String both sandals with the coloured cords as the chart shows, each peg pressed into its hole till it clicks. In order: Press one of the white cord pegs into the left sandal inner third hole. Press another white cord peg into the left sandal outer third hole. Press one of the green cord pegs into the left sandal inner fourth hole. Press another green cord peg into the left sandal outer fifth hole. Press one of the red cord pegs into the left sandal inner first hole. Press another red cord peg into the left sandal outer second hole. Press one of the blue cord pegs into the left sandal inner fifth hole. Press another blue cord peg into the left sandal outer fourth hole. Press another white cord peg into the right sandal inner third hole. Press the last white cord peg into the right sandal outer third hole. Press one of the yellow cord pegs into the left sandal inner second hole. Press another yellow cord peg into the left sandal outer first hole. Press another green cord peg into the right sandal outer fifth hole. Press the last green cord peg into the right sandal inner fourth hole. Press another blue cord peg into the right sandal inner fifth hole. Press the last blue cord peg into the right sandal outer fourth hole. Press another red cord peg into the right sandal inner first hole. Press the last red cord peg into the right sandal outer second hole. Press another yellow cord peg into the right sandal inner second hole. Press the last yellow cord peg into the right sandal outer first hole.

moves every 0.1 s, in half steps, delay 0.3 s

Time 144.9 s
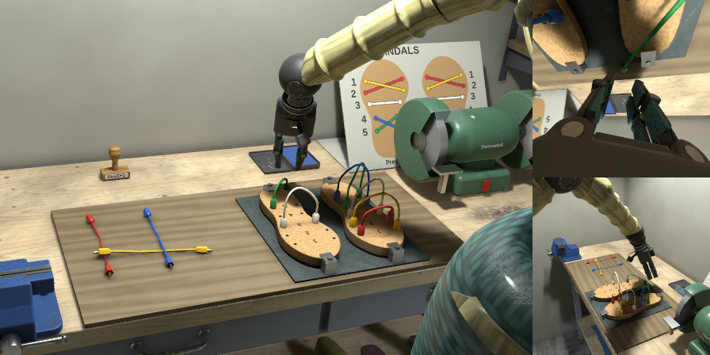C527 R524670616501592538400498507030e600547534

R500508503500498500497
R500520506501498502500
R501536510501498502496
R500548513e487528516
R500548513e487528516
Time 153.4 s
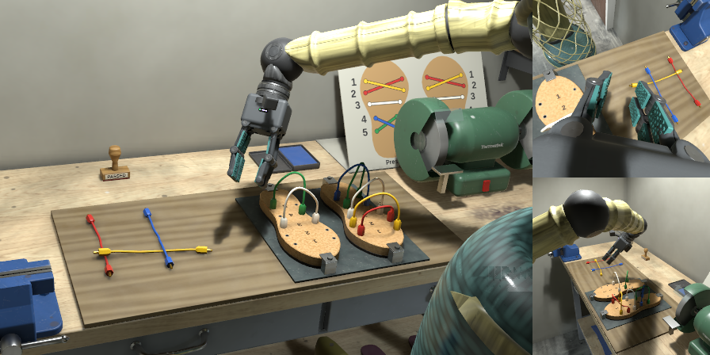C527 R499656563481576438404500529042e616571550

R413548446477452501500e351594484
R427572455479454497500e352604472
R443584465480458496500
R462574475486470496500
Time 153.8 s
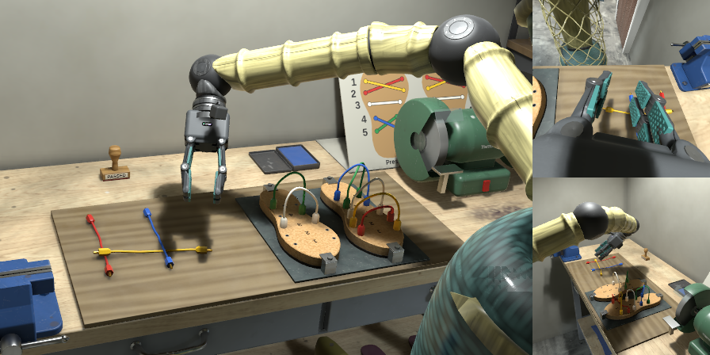C527 R479661551505565424400500494042e585585550

R480554486492482497500
R495528494497490500500
hold
R499502498500500500500
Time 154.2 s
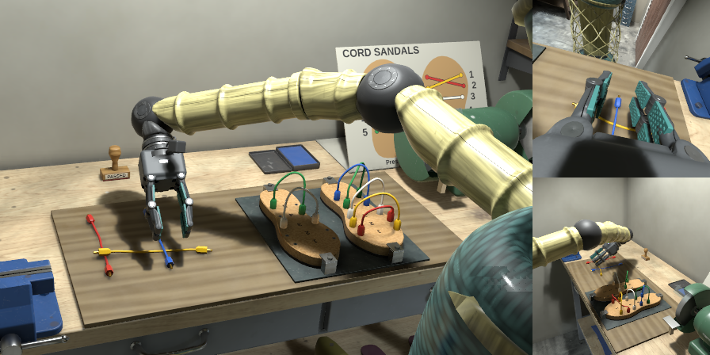C527 R468676545527554421405500468042e558605543

hold
hold
hold
hold
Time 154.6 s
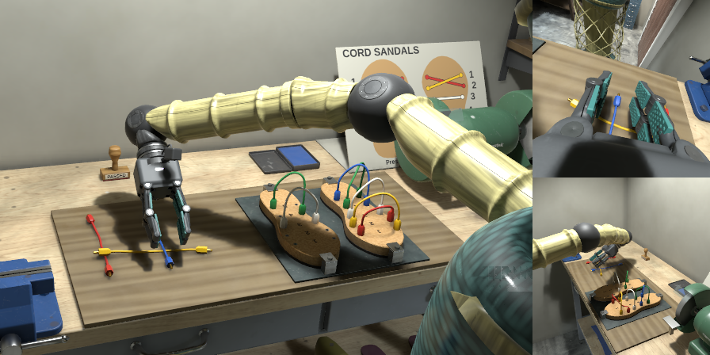C527 R467678544530553421406500465042e554609542

hold
R501500502
hold
hold
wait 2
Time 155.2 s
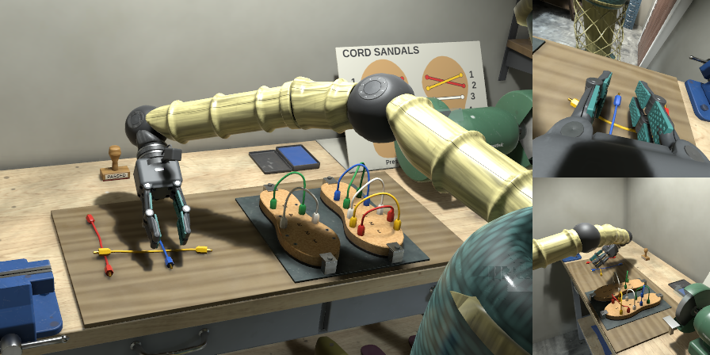C527 R468678544530553421406500465042e554609542

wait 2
R502510496500500500489
R501522492500500500483
R501530489
R500530487
R501524489
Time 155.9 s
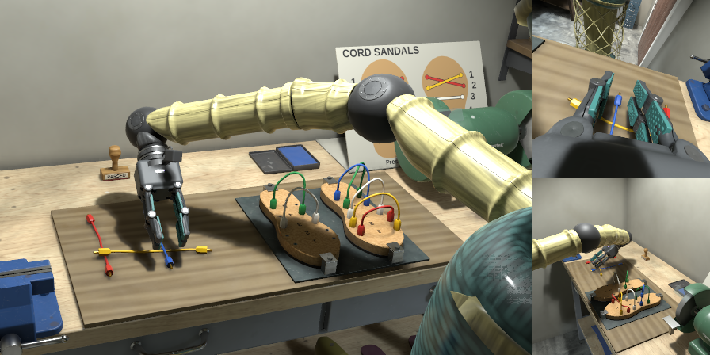C527 R468680544530553421406500465026e554610542

R501514492
R500506497
R500504497500500500475
hold
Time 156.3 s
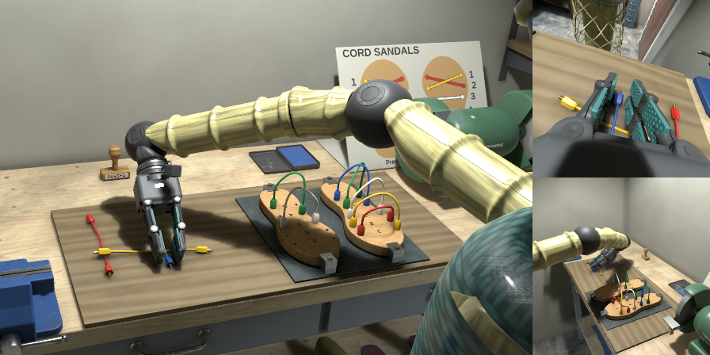C527 R468686542530553421406500465025e553612542

hold
hold
hold
hold
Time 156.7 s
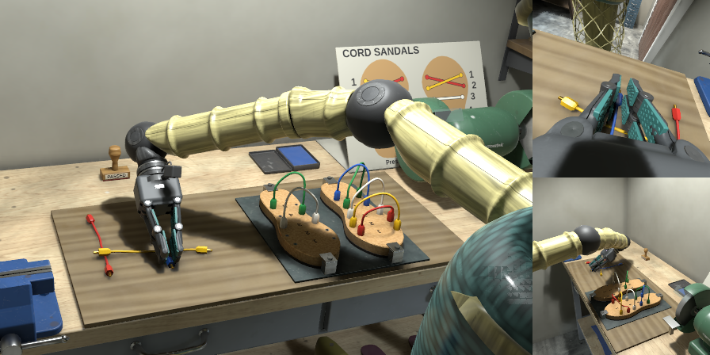C527 R468686541530553421406500465013e553612542

R501490502501500502500
R503470503504498502500e511478504
R508436506511488504500e510450499
R512410505518476508500e509422492
R515400508525468513500e508400485
R519400510529462515500e516396481
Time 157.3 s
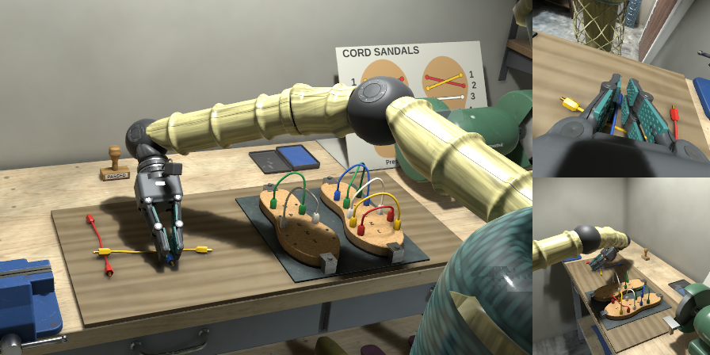C527 R468683542530554422407500464013e554610542

R530406519528458518500e529400485
R540418531527458519500
R554436544524460522500
R564454553522460523500e583430510
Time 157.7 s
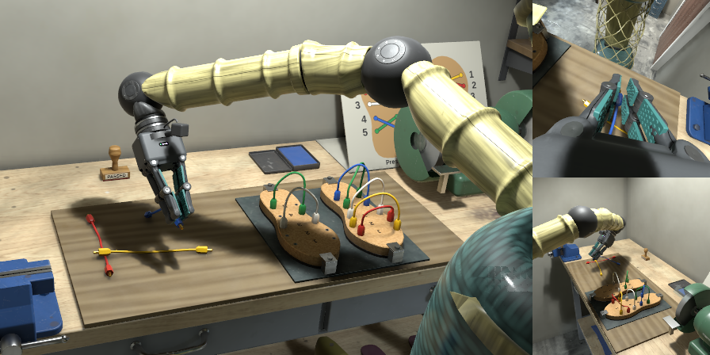C527 R472663544540569440417500445013e558590540

R571472560521460527500e598446518
R573484563519460528500e609458522
R575492565516460528500e617470523
R576494566515460529500e626482523
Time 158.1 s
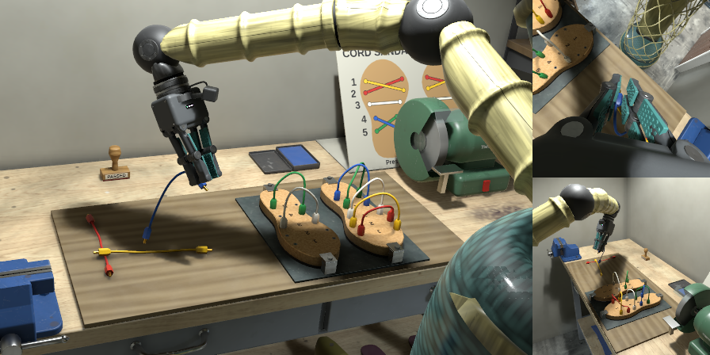C527 R483649553541585467438500422013e572572540

R577498568513460531500e634496524
R579498569510460533500e640510524
R580500571508460533500e643524522
R577506571505460533500e639540520
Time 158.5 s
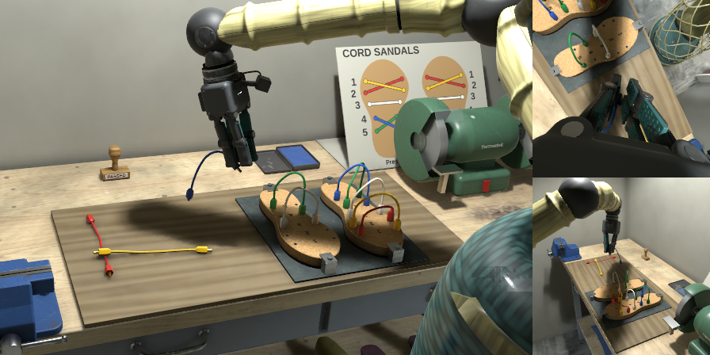C527 R500647567528596490464500407013e597565545

R570520566502462530500e626554518
R561536558499466527500
R542552540498470525500
R525558520498474523500
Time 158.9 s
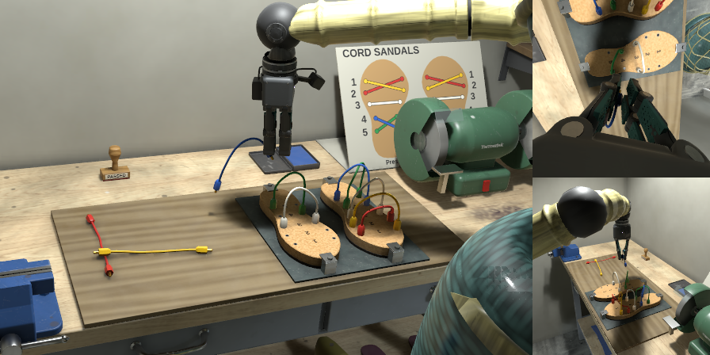C527 R517648582504600500495501400013e628570550

R516550510496474522500
R514538507494472524500
R514532507493472525500
R514530507493472525500e544562505
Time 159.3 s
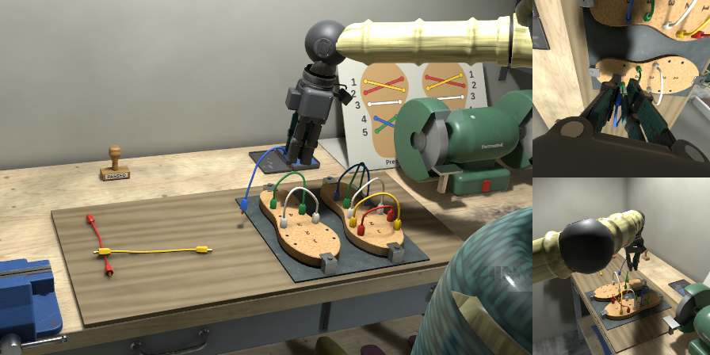C527 R527658592485599498518501402013e646582552

R514532507491472523500e534560505
R512536508490472522500
R509538508489472520500
R508540506489476518500
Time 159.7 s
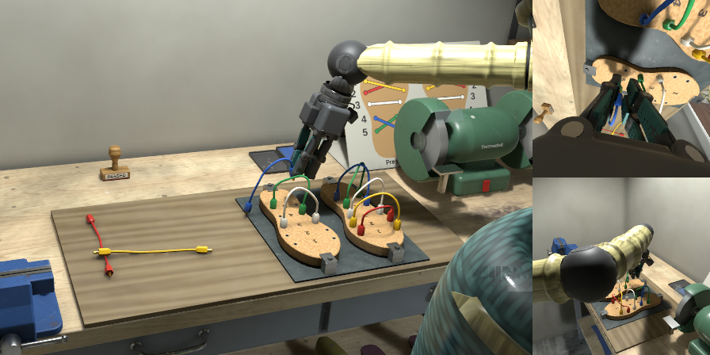C527 R530666593469594488539501408013e656594553

R507536505492484512500
R504528502495490507500
R502514496497496503500
R500504497
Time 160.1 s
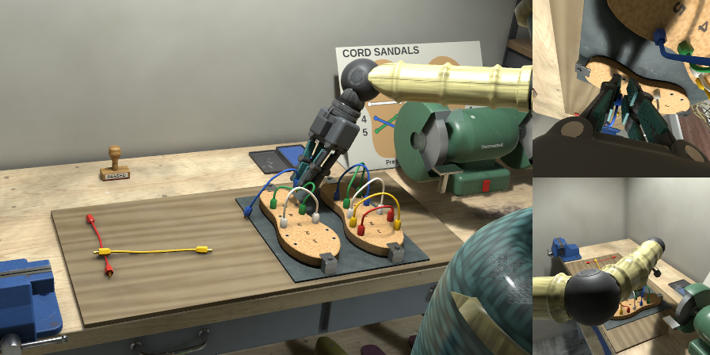C527 R532674595459587473557501418013e660605554

hold
hold
hold
hold
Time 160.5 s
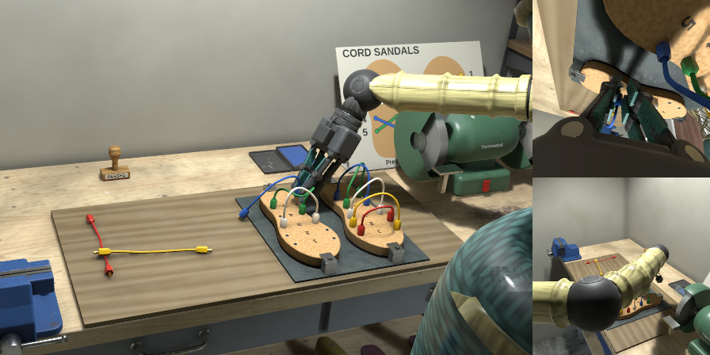C527 R533678596457585469560501420013e660607555

R497498497
hold
R497500497
hold
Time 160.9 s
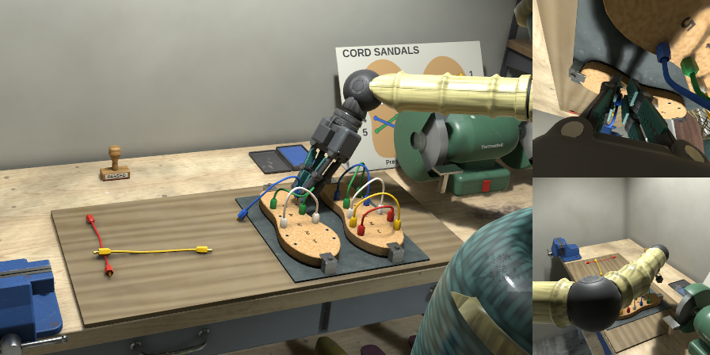C527 R533678596457585469560501420013e660607555

hold
hold
hold
hold
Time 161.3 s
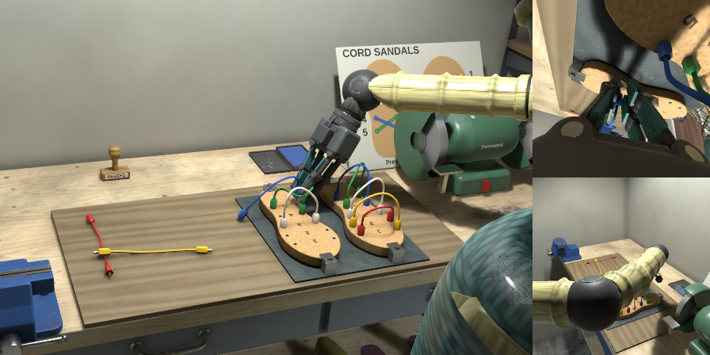C527 R533678595457585469560500420013e659607555

hold
R502502499
R503506497
R502508496
R500508497
R499508498
R499508498
R500508500
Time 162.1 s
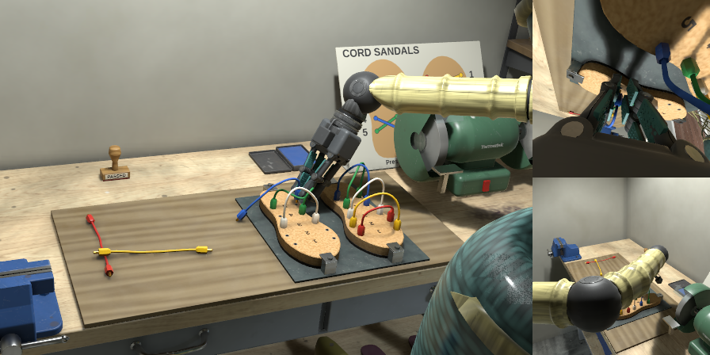C527 R533679595457585469560500420013e660608555

R500510500
hold
hold
hold
